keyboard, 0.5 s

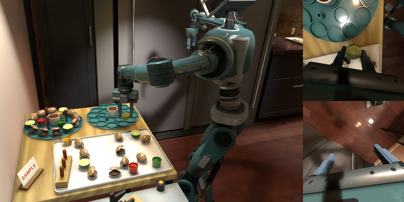R 287 413 1800, 0 100 0, -41 0 -91, 110. L -94 586 1091, 1 100 -1, 99 -1 -12, 41. Base. Camera 671, 2 42 91, 100 -4 0

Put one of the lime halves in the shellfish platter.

L> a15 f20 w35 q2 x3
